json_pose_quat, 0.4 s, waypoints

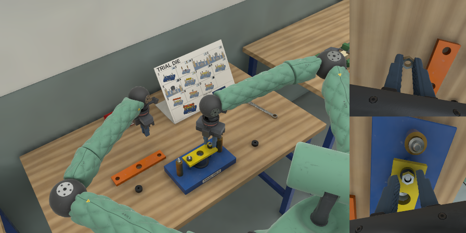R 615 12 121, 0 0 -100, -83 -56 0, 27. L 829 229 98, 0 0 -100, -98 -18 0, 16. Base. Camera -199 480 1147, 68 -27 -68, -42 -91 -7
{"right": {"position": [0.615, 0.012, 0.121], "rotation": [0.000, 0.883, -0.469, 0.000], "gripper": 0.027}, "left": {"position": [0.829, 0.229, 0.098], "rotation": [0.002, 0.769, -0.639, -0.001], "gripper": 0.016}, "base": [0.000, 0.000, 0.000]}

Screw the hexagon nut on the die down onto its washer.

{"right": {"position": [0.614, 0.012, 0.119], "rotation": [0.001, 0.999, -0.048, 0.000]}, "left": {"position": [0.829, 0.228, 0.098], "rotation": [0.000, 0.769, -0.639, -0.002], "gripper": 0.000}, "base": [0.000, 0.000, 0.001]}
